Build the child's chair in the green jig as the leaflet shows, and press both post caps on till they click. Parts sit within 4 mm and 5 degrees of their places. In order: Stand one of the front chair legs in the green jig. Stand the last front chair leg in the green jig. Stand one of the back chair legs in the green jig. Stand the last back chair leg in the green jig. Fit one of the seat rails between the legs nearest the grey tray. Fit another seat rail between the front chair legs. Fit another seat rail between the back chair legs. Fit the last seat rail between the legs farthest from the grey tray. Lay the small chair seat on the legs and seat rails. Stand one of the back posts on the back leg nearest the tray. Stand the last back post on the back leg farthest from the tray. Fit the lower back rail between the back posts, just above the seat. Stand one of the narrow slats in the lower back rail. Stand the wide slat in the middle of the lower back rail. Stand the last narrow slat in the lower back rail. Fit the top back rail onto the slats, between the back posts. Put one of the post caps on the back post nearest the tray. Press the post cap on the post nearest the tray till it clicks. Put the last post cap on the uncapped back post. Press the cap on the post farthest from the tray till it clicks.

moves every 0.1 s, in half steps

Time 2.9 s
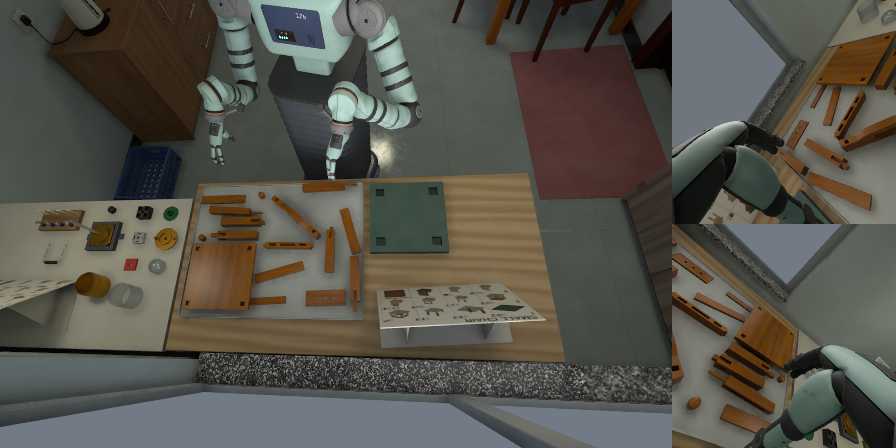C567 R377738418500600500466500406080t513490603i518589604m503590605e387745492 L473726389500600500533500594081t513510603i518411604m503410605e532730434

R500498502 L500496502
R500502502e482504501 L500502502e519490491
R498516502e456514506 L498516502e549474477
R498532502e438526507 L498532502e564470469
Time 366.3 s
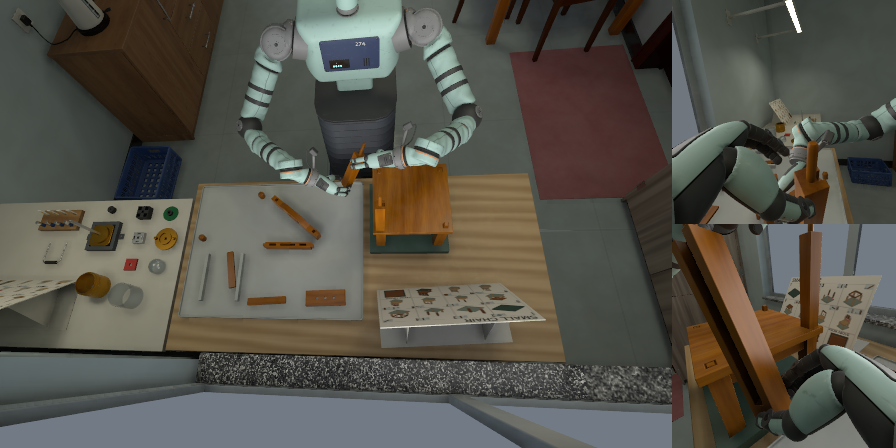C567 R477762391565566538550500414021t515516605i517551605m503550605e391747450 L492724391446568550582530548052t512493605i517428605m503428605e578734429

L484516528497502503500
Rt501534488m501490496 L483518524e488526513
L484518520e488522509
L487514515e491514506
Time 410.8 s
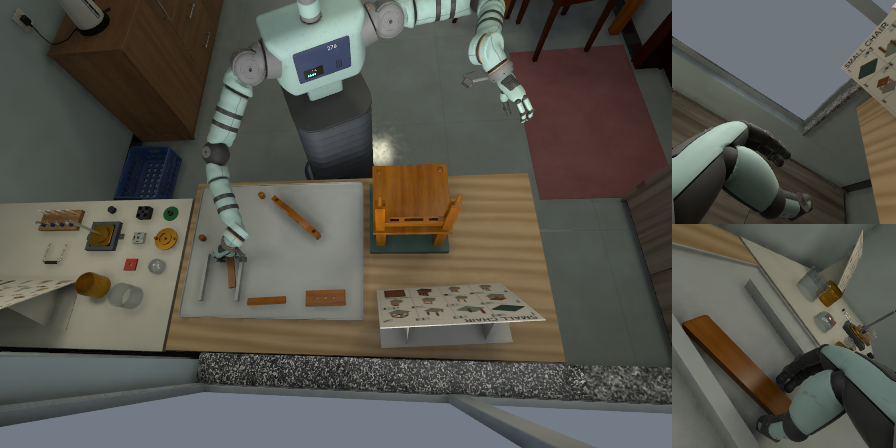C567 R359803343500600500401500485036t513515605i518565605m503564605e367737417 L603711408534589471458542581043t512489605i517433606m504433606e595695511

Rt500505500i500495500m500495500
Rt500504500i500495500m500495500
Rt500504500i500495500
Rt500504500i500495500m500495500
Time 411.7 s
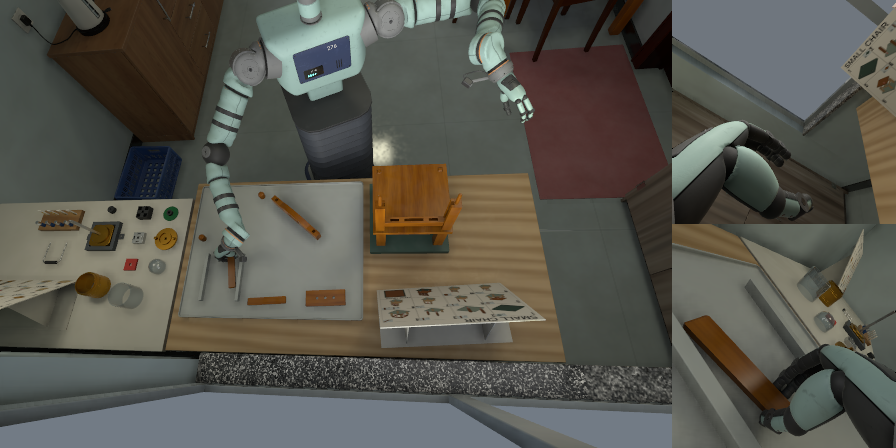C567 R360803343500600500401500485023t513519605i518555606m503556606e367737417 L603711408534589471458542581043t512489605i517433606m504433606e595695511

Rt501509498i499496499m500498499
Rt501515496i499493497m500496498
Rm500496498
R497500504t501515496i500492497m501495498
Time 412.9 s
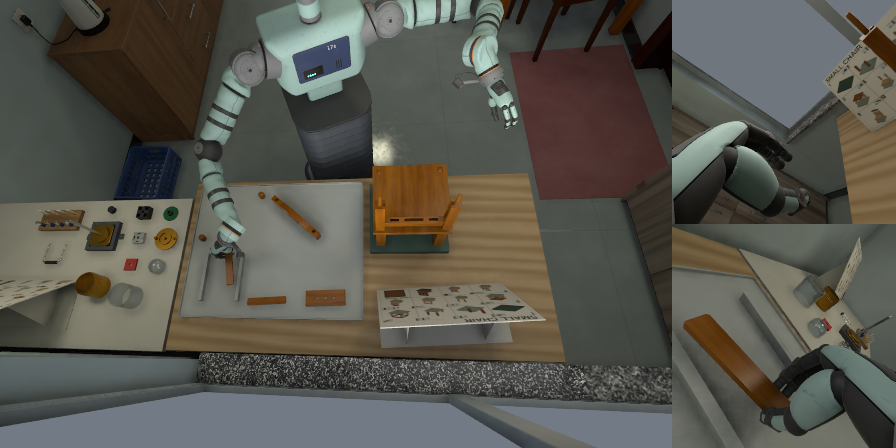C567 R361794344502600500402502482021t513521605i518555605m504555605e362734419 L594713405526592471463538585034t513484604i517437605m504437605e595696508

R563452530506474471500 L410522482507528521500t500496500i500503500m500501500
R580468539507466461500 L404524479507530523500t500503501i500498501
R585476542509462459500 L402522479507530525500
R586480540510462459500 L400524479507530525500
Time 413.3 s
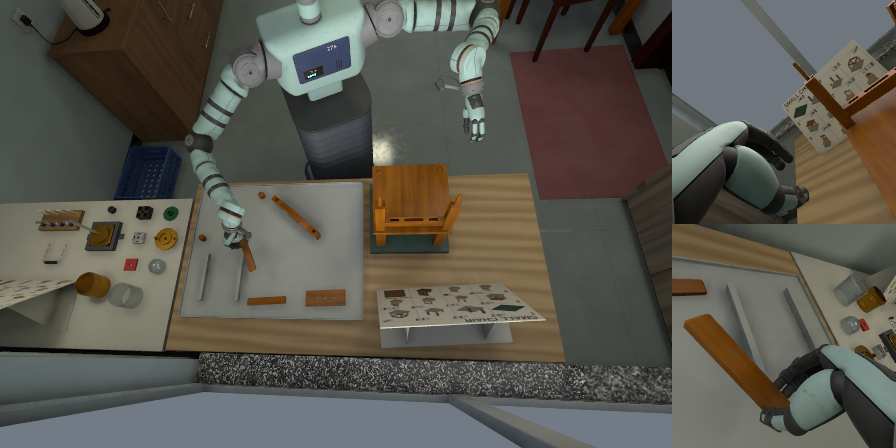C567 R380786352529595510415531458021t513521605i518555605m504555605e354732425 L570720400501596473479526594031t513482605i518439606m504438605e595703500

R588482540510462457500 L400524477507530525500
R588484540510462457500 L402524477507532525500
R588484540510462457500 L402524477507530525500
R589482540508462457500 L402526477505530525500
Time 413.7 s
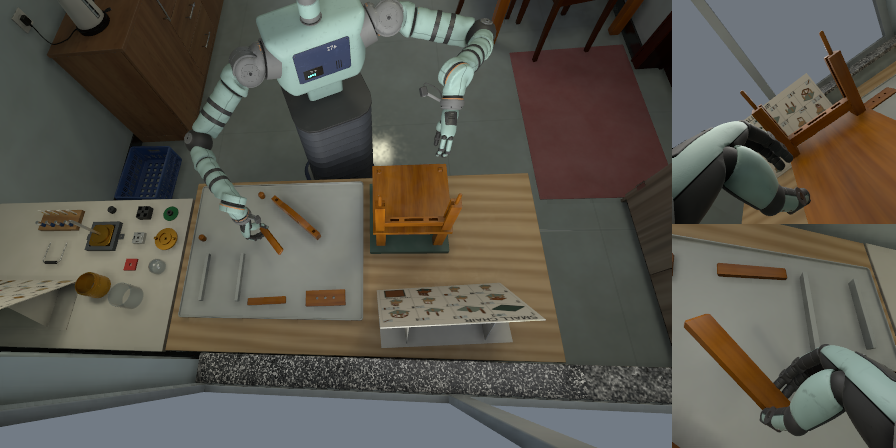C567 R400783361552581528444557440021t513521605i518555605m504555605e352733428 L547726395478596481497519598032t513483605i518438606m504438605e592710488

R589484542508462457500 L402526477505530523500e472550440
R589484540510464459500e524534503 L400526477507530523500e466550437
R591484540508464459500 L400526477507530525500e460548438
R591484540508462457500 L402526477507530525500
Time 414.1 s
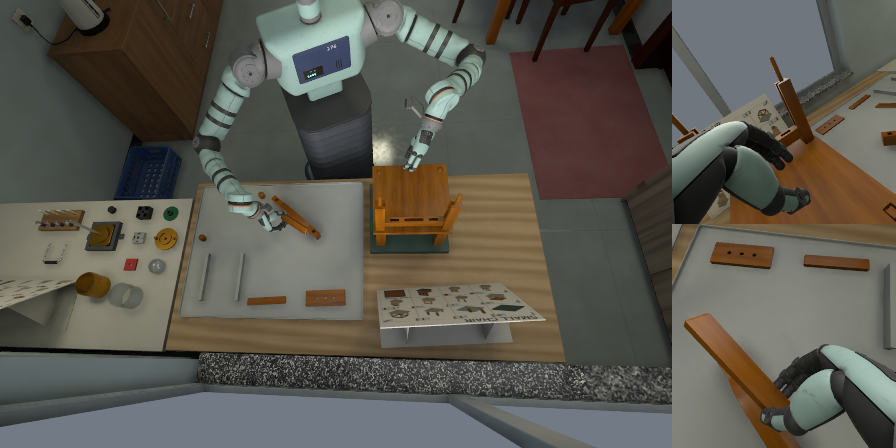C567 R421779371563561548482572433021t513521605i518555605m504555605e356740429 L524732389458591494517514598033t513483605i518438606m504438605e585721475

R591484540508462457500 L400526477507530525500
R592484538508462457500 L400526477505530525500
R594486539508462459500e558538486 L402528477505528523500
R592486538508464459500e564538486 L404526475505528523500
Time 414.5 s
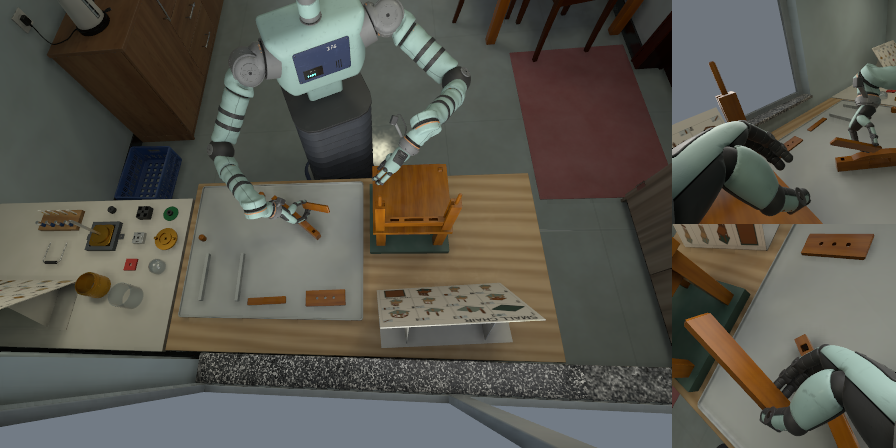C567 R441776380561538570524575438021t513521605i518555605m504555605e366747427 L501738384443582510537514592033t513483605i518438606m504438605e573729462

R588486538507466461500e565532484 L408526478505526523500
R578486535506468467500e561524484 L421528485506520519500
R565488531506474473500e554518487 L438530496503512510500
R549490523505482478500 L455528504499506506500
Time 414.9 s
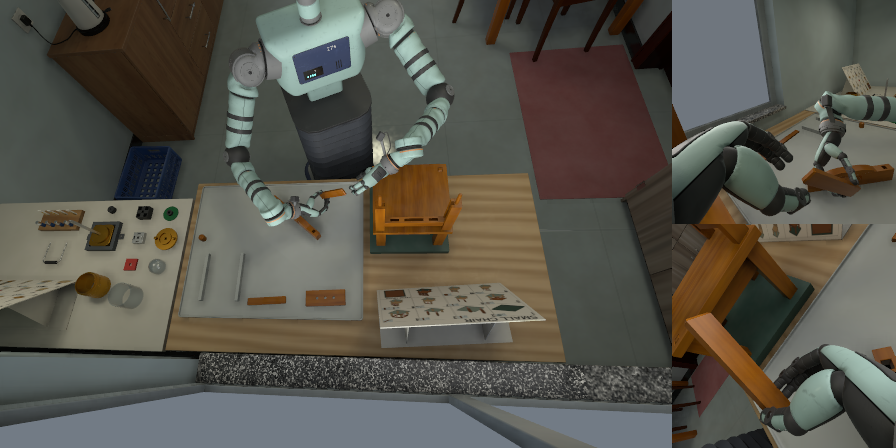C567 R456773387551520584554568451021t513521605i518555605m504555605e379753424 L485745381437574521547516587033t513483605i518438606m504438605e560736453

R534492517502488484500 L473522508500502502500
R520494513501492490500 L485514508
R509496507
R502496502
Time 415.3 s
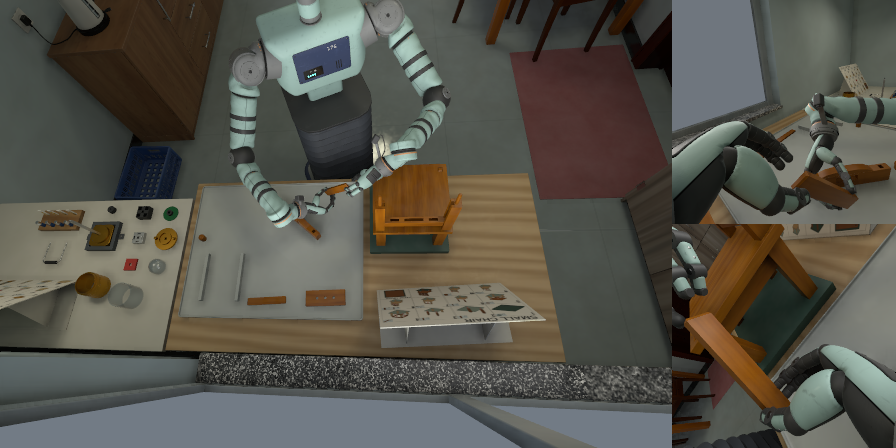C567 R460773389548516586561565455021t513521605i518555605m504555606e383754423 L482748382436574522548516586033t513483605i518438606m504438605e558739453

hold
hold
L493510505502504502500
L485524508504506503500
L479528509502504502500
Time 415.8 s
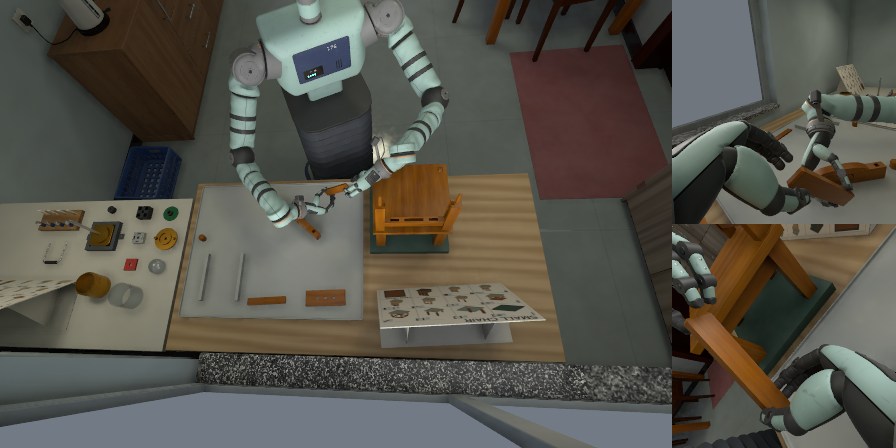C567 R460773388548516586560565455021t513521605i518555605m504555606e383754423 L480751383436573524550515586033t513483605i518438606m504438605e556740453

L476524511
L481520510
L487514508
hold
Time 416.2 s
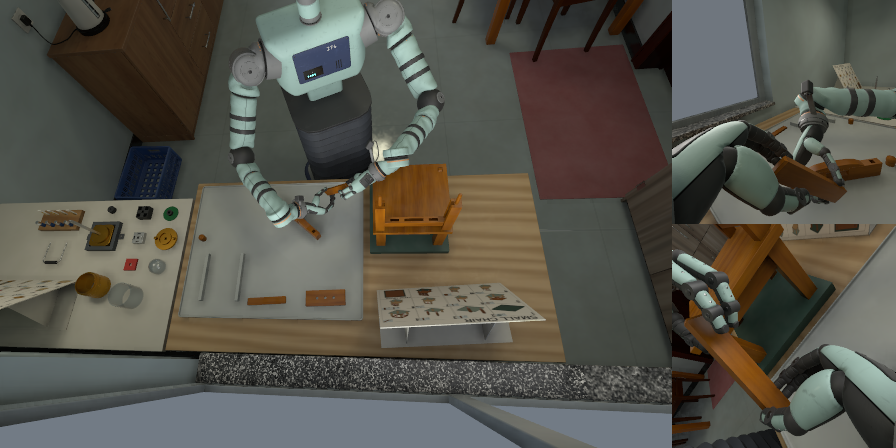C567 R460773388548516586560565455021t513521605i518555605m504555606e383754423 L476756384436573525550515585033t513483605i518438606m504438605e553743454

L499498504
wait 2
L500496502t500496500i500504500m500502500
Lt500494500i500506500m500504500
Li500506500
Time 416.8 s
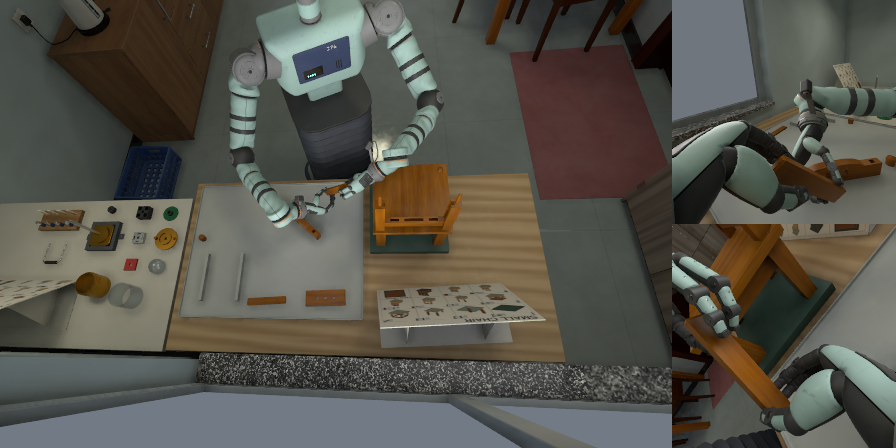C567 R460773388548516586560565455021t513521605i518555605m504555606e383754423 L476756385436573525550515585026t513480605i518442606m504440605e553743454

Lt500495500i500506500m500504501
Lt500495500i500506500m500504501
Li500506500m500505500
Lt500495500i500507500m500506500
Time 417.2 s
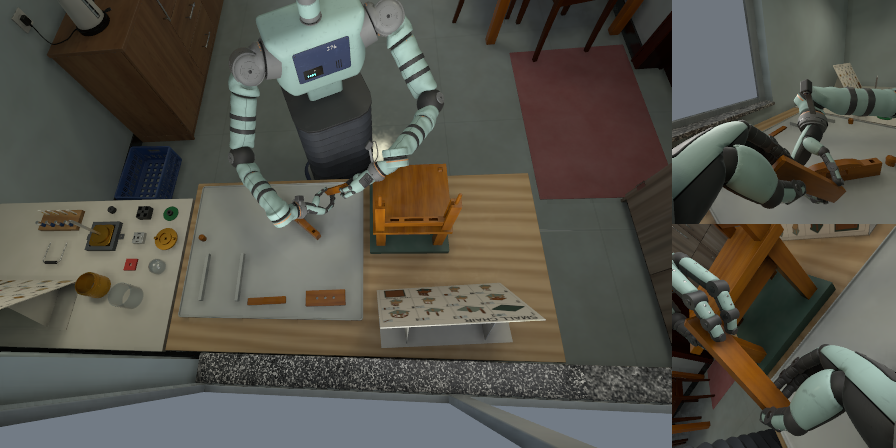C567 R460773388548516586560565455021t513521605i518555605m504555606e383754423 L476756385436573525550515585015t513474605i518449606m504445606e553743454

Lt500495500i500507500m500506500
Lt500495500i500507500m500506500
Lt500495499i500506499m500506499
Lt500500499i500502499m500506500
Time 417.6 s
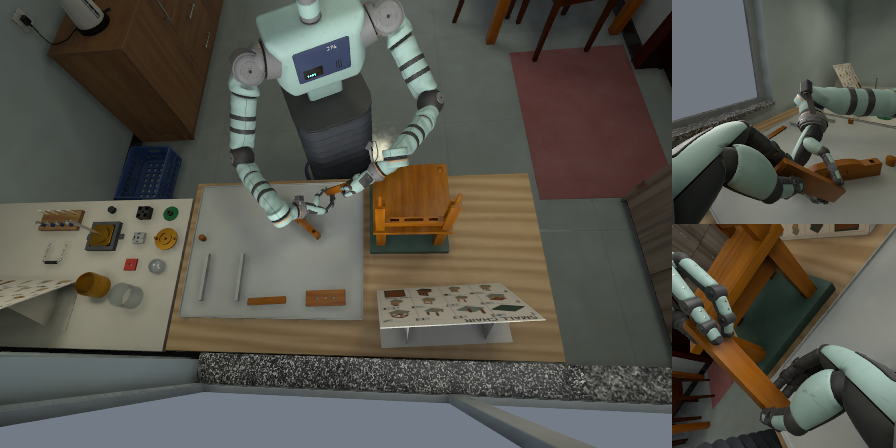C567 R460773388548516586560565455021t513521605i518555605m504555605e383754423 L476756384436573525550515585005t513471605i518454606m504453605e553743454

Lm500506500
Lt500498500i500502499m500503500
Lt500492499i500506499m500500499
Lt501487497i499508498m500500498
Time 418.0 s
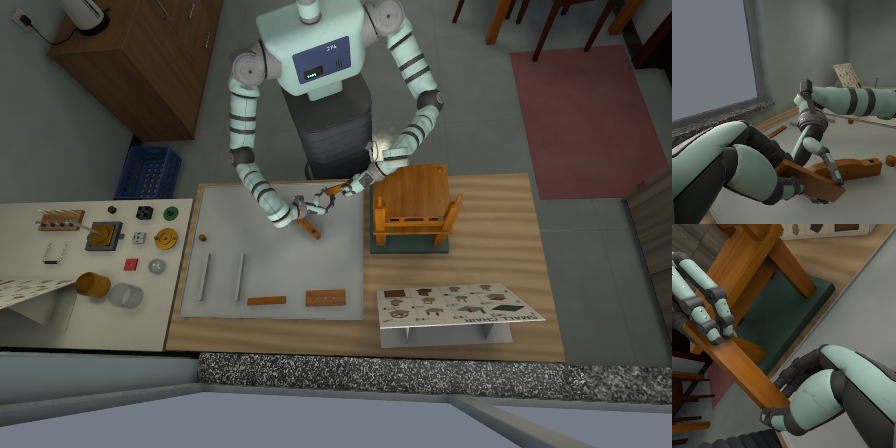C567 R460773388548516586560565455021t513521605i518555605m504555605e383754423 L476756384436573525550515585005t513472605i518455606m504454606e553743454

Lt501485496i499509497m500502498
Lt501487496i499510496
Rt500514496i499492499m500494498
hold
Lm500503498
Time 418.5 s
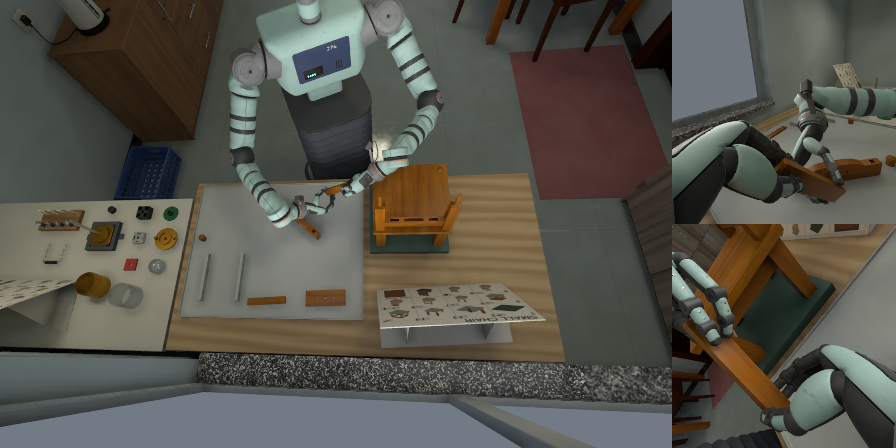C567 R460773388548516586560565454021t513522605i518555606m503555605e383754423 L476756384436573525550515585004t513471605i519455606m504454605e553743454

hold
Rt500510497i500494498m500495498
Rt500504499i500498499m500498499
Rt500499500i500501500m500501500
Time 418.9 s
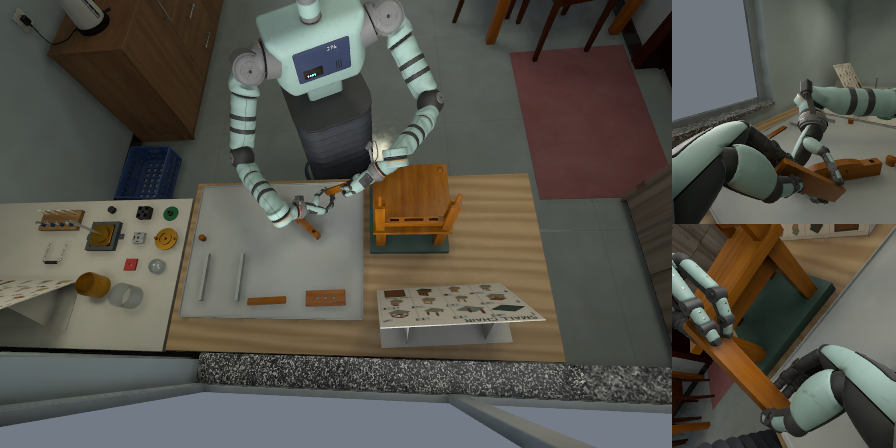C567 R460773388548516586560565454021t512521605i518555606m503555605e383754423 L476756385436573525550515585004t513471605i519455606m504454605e553743454

Rt500499500i500502500m500502500
Rt500499500i500502500m500502500
Rt500498500i500503500m500503500
Rt500495500i500506500m500505500
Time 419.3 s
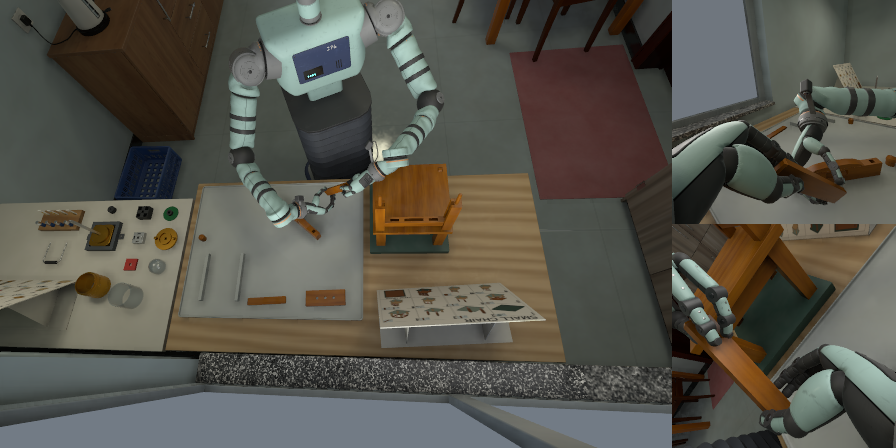C567 R460773388548516586560565455026t512519605i518558606m503558605e383754423 L476756385436573525550515585004t513471605i519455606m504454605e553743454

Rt500492500i500510500m500509500
Ri500508500
Rt500496500i500504500
hold
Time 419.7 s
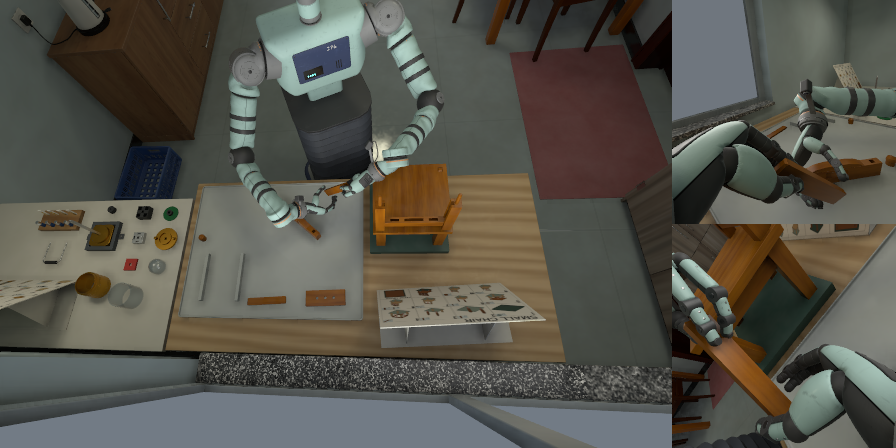C567 R460773388548516586560565455042t512512605i518567606m503567605e383754423 L476756385436573525550515585004t513471605i519455606m504454605e553743454

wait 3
R500496500
R495496491
R488494480
R482490469
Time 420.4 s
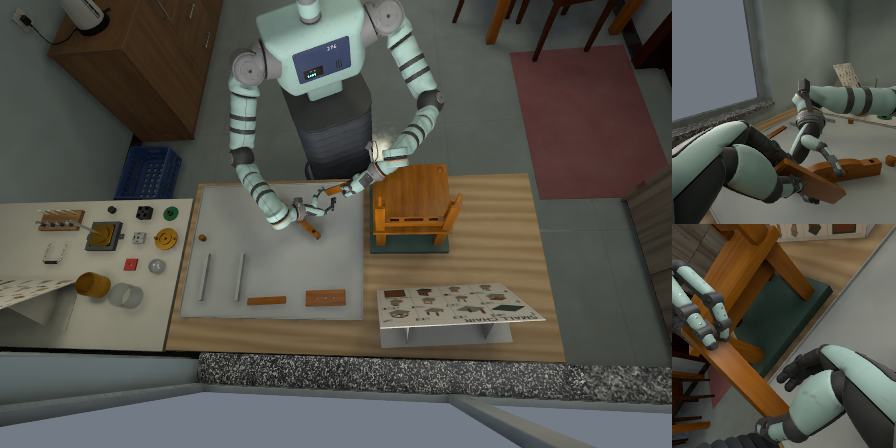C567 R459772386548516586561565455042t512512605i518567606m503567605e384753421 L476756385436573525550515585004t513471605i519455606m504454605e553743454

R478490465
R484490472
R488492480
hold
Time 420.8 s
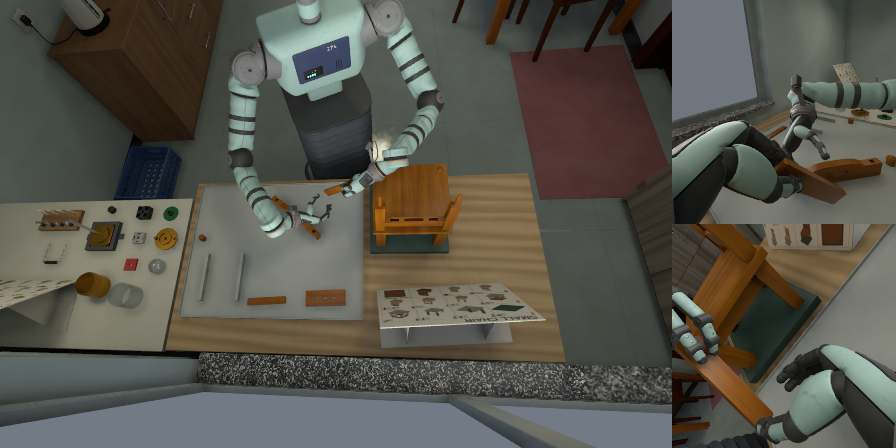C567 R455771379548516586561565455042t512512605i518567606m503567605e384749417 L476756384436573525550515585004t513471605i519455606m504454605e553743454

R500496500 Lt502487495m500503499
hold
hold
L517492506
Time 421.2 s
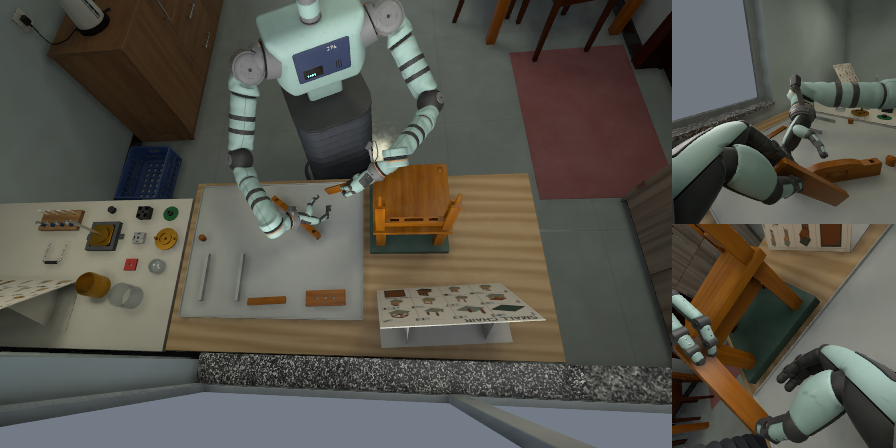C567 R455771379548516586560565455042t512512605i518567606m503567605e384749417 L476756385436573525550515585004t513471605i519455606m503453605e553743454

L537484513
L557470514500500498500
L567452511501496494500
L559426494500492488500e540450491
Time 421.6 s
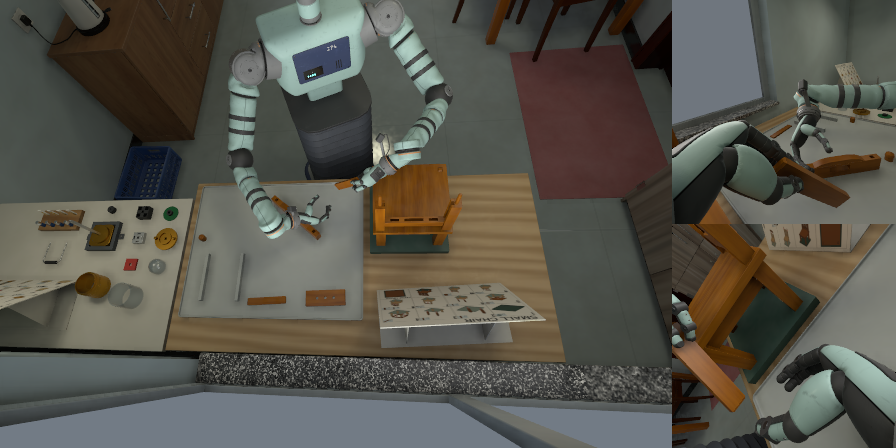C567 R455771379548516586560565455042t512512605i518567606m503567605e384749417 L485751386437573524549514586004t513471604i519455606m503453605e562739458

L544404474499488480500
L533394464497486475500
L528392459497484475500
L526392459497484475500t503488496i498510496
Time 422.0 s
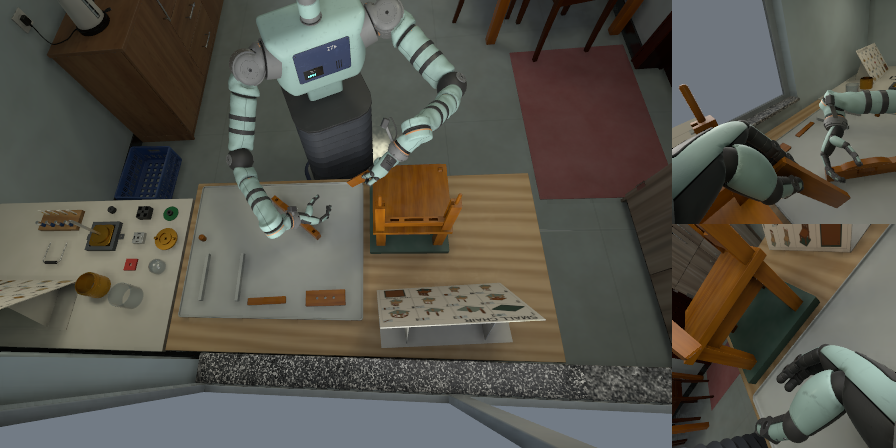C567 R455771379548516586560565455042t512512605i518567606m503567605e384749417 L496728378448584516541508591004t513470604i519455606m503453605e567720450

L525392461497484475500
L525392461497484475500
L523392461497484475500
L523392461495484475500
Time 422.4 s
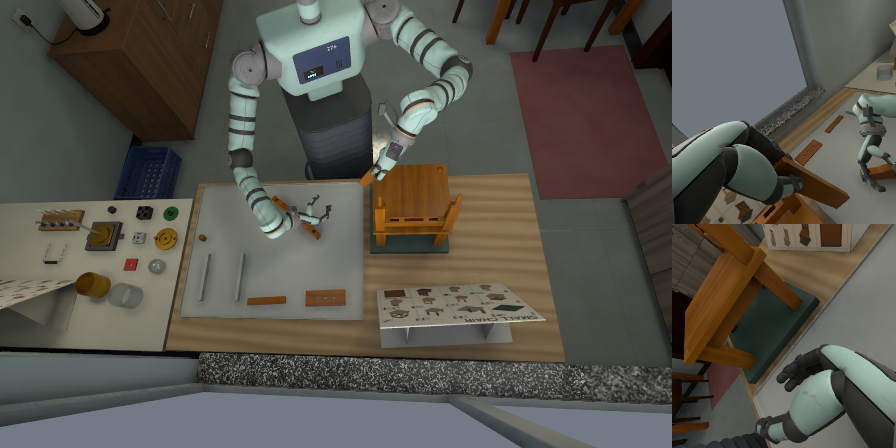C567 R455771379548516586560565455042t512512605i518567606m503567605e384749417 L502705369463593510531502595004t513471605i518455606m503454605e563697442

L524392459495484475500
L524394459497484475500
L524394459495482475500
L526398455495482473500
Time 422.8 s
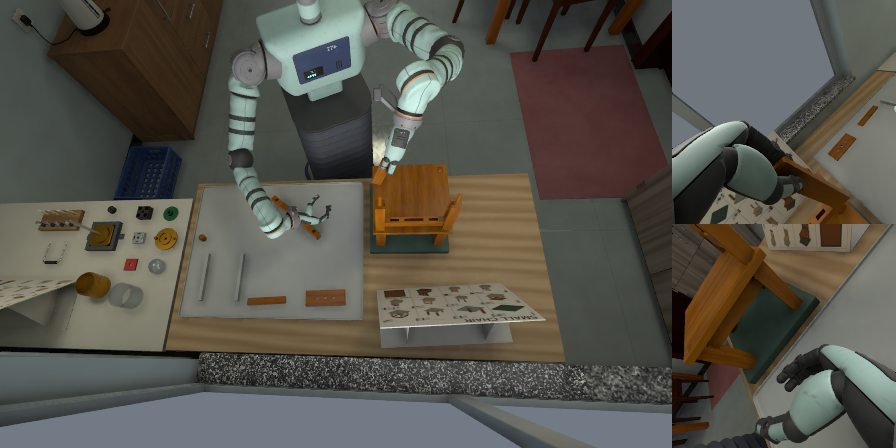C567 R455771379548516586560565455042t512512605i518567606m503567605e384749417 L508682359480598504519499598004t513471605i518455606m503454605e551675437

L528414453496482471500
L523482461495484473500
L518554472495486479500
L515596482496492487500
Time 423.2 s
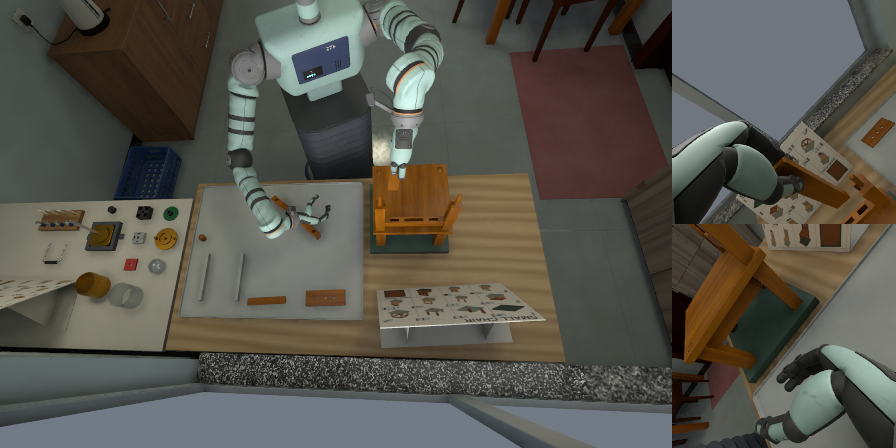C567 R454771379548516586561565455042t512512605i518567606m503567605e384749417 L513677349498600501507499600004t513471605i518455606m503454605e537667435

L511612493
L506612503
L499604506
R497496504 L497588506
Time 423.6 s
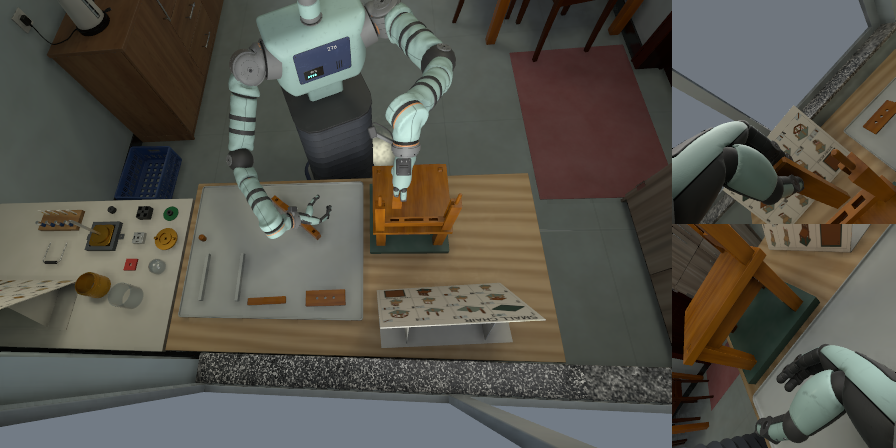C567 R455771379548516586560566455042t512512605i518567606m503567605e384749417 L515702348500600500506500600004t513471605i518455606m503454605e548682434

L497572506
L499552504
L502532502
L502514502
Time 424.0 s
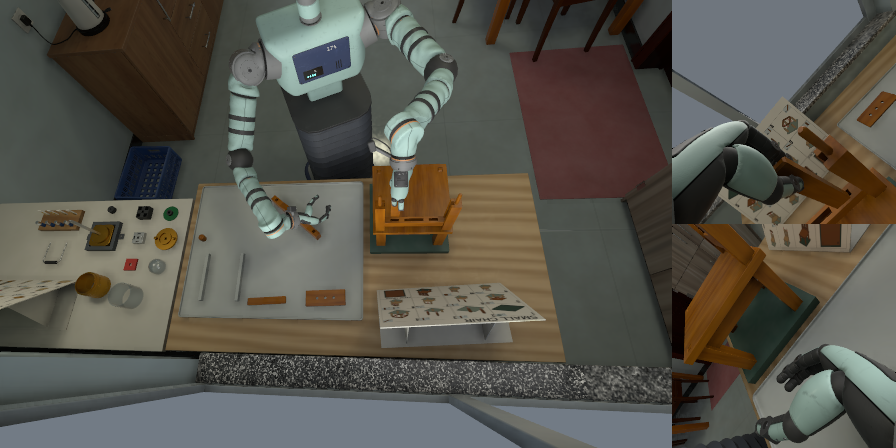C567 R455771379548516586560565455042t512512605i518567606m503567605e384749417 L514715348500600500506500600004t513471605i518455606m503454605e551690435

L501502504
hold
hold
L501498504496498501500
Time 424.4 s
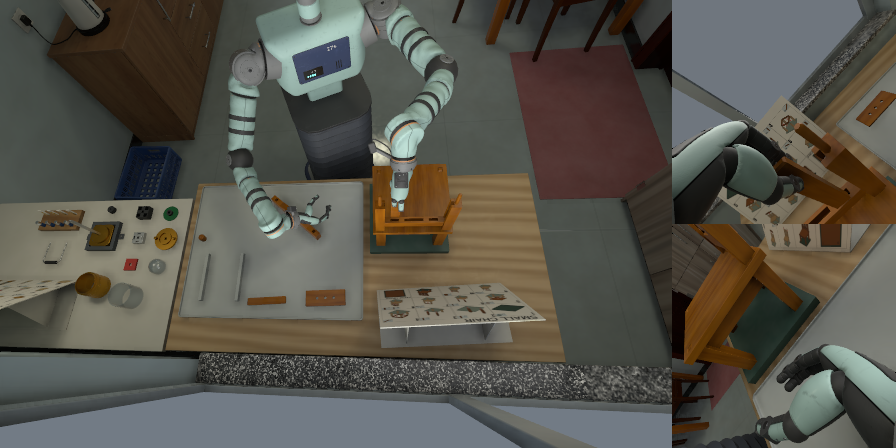C567 R455771379548516586560565455042t512512605i518567606m503567605e384749417 L514715348500600500506500600004t513471605i518455606m503454605e551690435

L501500504494496501500
L502500502492494501500
L500500502492496501500
L499500504496498501500
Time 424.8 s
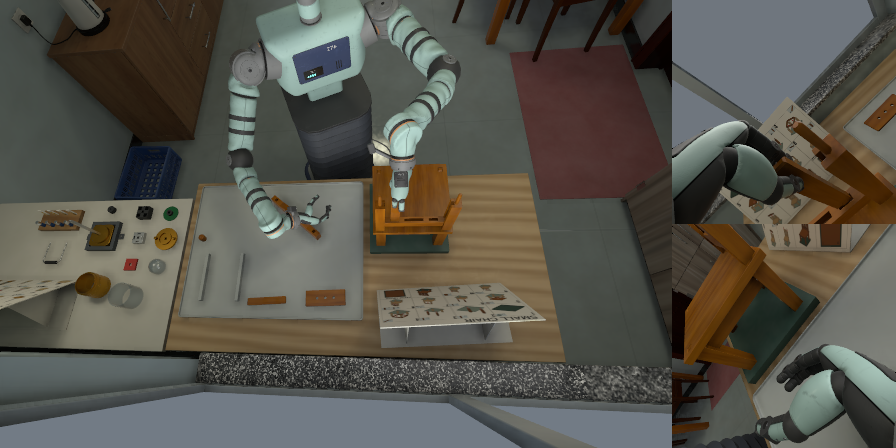C567 R455771379548516586560565455042t512512605i518567606m503567605e384749417 L514716348499600494502506600004t513471605i518455606m503454605e553691436

hold
Lt501488496
hold
hold
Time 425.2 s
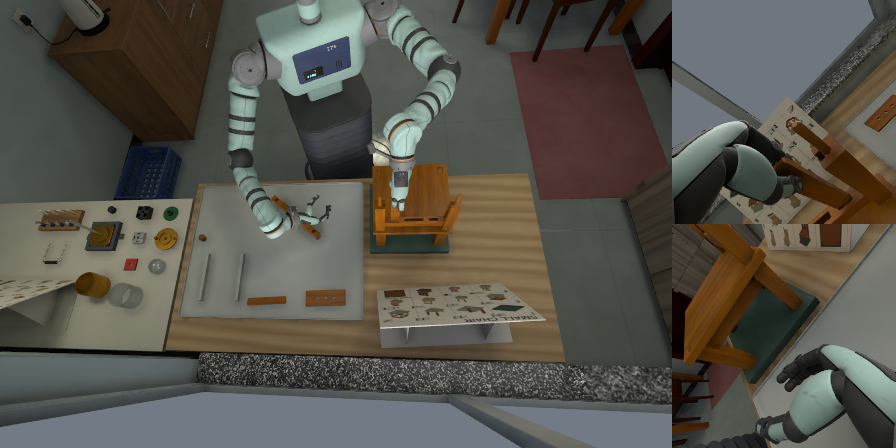C567 R455771379548516586560565455042t512512605i518567606m503567605e384749417 L514716348499600494502506600004t513471604i518455606m503454605e554692436

hold
hold
L502496502498496500500
L502498502
L501502504
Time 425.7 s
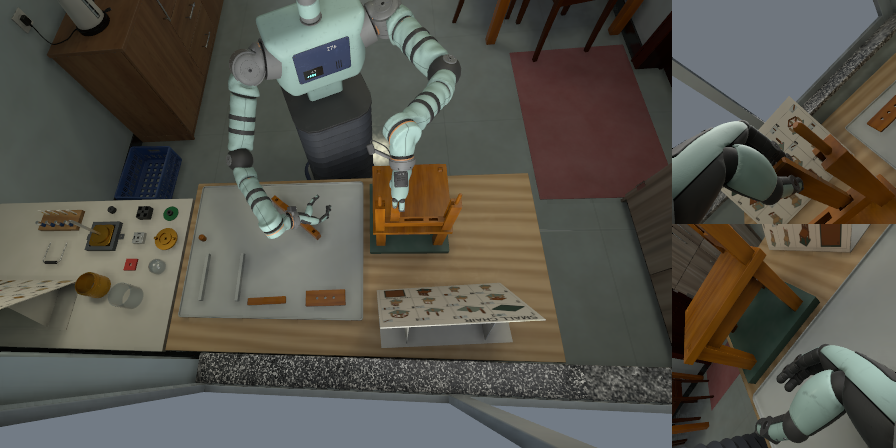C567 R455771379548516586560565455042t512512605i518567606m503567605e384749417 L514716348499600494500506600004t513471604i518455606m503454605e554692436

L501506504
L501508504
L502506502
L502506502
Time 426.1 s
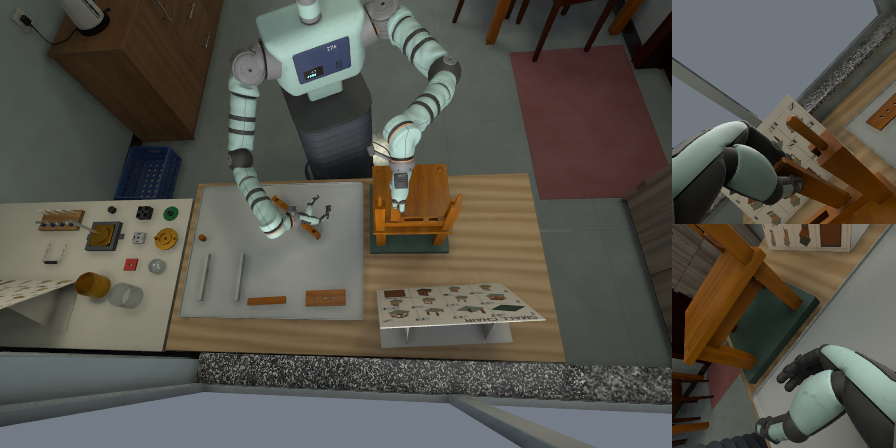C567 R455771379548516586560565455042t512512605i518567606m503567605e384749417 L515719348499600494500506600004t513471604i518455606m503454605e554693436

L499506504
L499506504
L501506504
L501506504
